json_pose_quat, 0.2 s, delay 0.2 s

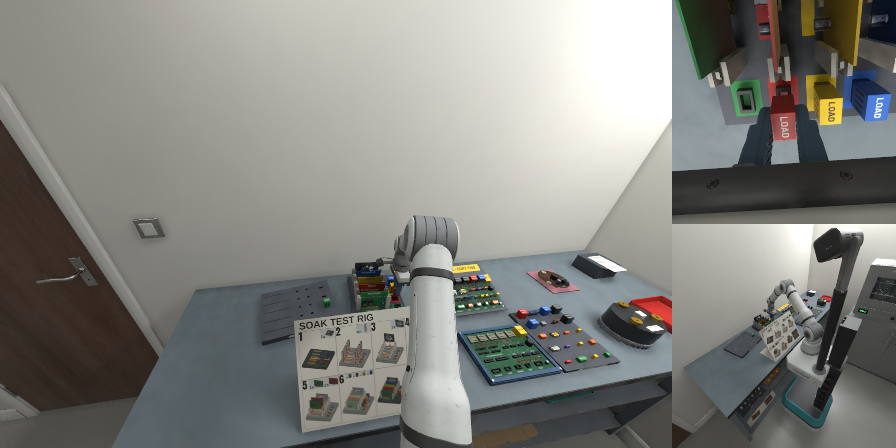R 651 -219 89, 1 0 -100, 100 -9 1, 19. Base. Camera 13 136 791, 86 -13 -49, -15 -99 0
{"arm": {"position": [0.651, -0.219, 0.089], "rotation": [0.002, 0.738, 0.675, 0.004], "gripper": 0.019}, "base": [0.000, 0.000, 0.000]}

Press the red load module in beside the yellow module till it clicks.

{"arm": {"position": [0.651, -0.219, 0.080], "rotation": [0.001, 0.739, 0.673, 0.003], "gripper": 0.000}}
